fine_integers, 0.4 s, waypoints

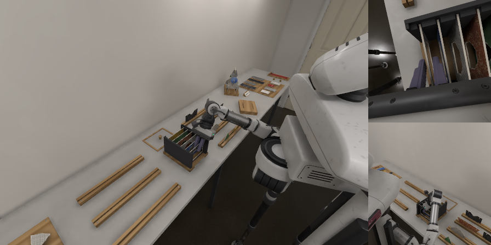R 529 -216 101, 18 40 -90, 91 -42 0, 15. Base. Camera 444 440 753, 19 -78 -60, -96 -26 3
52937,-21627,10084,-23997,-15321,-5492,1506,0,0,0

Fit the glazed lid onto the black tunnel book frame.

52937,-21628,11187,-24002,-15316,-5473,1506,-74,15,4
